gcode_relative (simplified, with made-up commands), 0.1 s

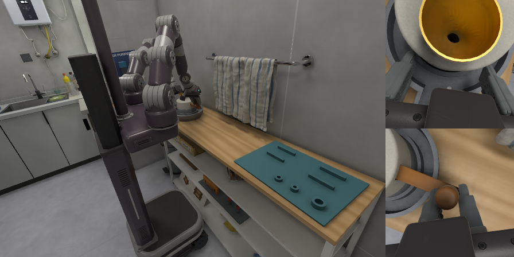R 411 108 142, 42 23 -88, 52 -85 3, 26. L 407 336 94, 7 -57 -82, -99 -12 0, 91. Base. Camera -171 -858 529, 43 78 -45, 85 -52 -11

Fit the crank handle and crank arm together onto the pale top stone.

T1 G91 G1 X0.5 Y2.8 Z0.5 A0.0 B0.0 C0.0 S16.4
T2 G91 G1 X0.0 Y0.0 Z0.0 A0.0 B0.0 C0.0 S91.0
